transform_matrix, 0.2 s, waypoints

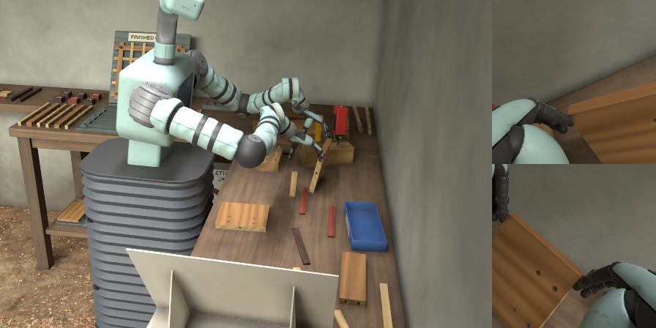R 494 87 140, 7 27 -96, 100 3 8, 81, tips 13 -10 103, 18 87 104, 3 90 105. L 515 229 149, 0 -21 -98, -92 -39 9, 81, tips 13 11 103, 18 -88 104, 3 -90 105. Base. Camera 566 -1661 893, -14 90 -41, 99 16 2
right matrix: -0.052 0.996 0.069 0.494 0.963 0.032 0.267 0.087 0.264 0.081 -0.961 0.140; gripper: 0.081; thumb: 0.013 -0.010 0.103; index: 0.018 0.087 0.104; middle: 0.003 0.090 0.105
left matrix: 0.399 -0.917 -0.002 0.515 -0.896 -0.389 -0.213 0.229 0.194 0.087 -0.977 0.149; gripper: 0.081; thumb: 0.013 0.011 0.103; index: 0.018 -0.088 0.104; middle: 0.003 -0.090 0.105
base: 0.000 0.000 0.000

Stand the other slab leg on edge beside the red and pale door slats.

right matrix: -0.080 0.991 0.106 0.485 0.963 0.050 0.266 0.090 0.259 0.123 -0.958 0.137; index: 0.023 0.087 0.105
left matrix: 0.373 -0.927 0.043 0.506 -0.901 -0.373 -0.221 0.227 0.221 0.044 -0.974 0.147; gripper: 0.080; index: 0.023 -0.083 0.106
